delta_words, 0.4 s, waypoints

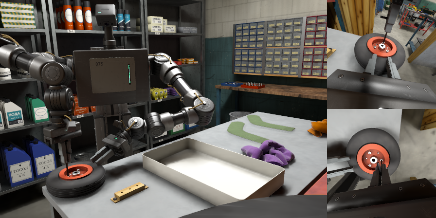R -343 354 815, 0 100 -1, -59 -1 -81, 4. L -261 396 889, -66 39 -64, -70 0 72, 28. Base. Camera 460, -1 23 97, 100 3 0

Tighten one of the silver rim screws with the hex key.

R right 1 down 1 cw 51 close 4 L right 1 down 7 tipaway 1 tipright 1 B500500500
